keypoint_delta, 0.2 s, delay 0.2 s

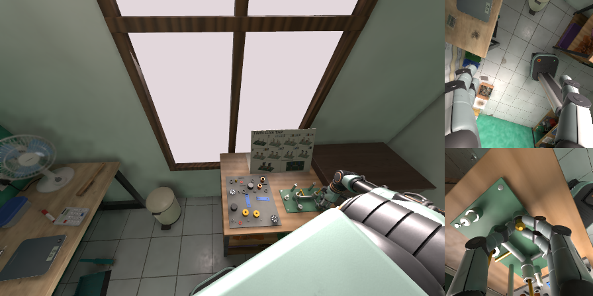R 548 807 351, -3 100 -5, -51 -6 -86, 9, tips 0 -14 145, 12 13 147, -12 11 146. L -554 340 26, 0 100 2, 90 -1 43, 126, tips 0 75 145, 12 -74 147, -12 -74 147. Base. Head -26 46. Camera 862, 0 72 70, 100 0 0

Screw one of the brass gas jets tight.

R501500499500499495497500508t500499500i500501499m500493500 L500500500 B500500500
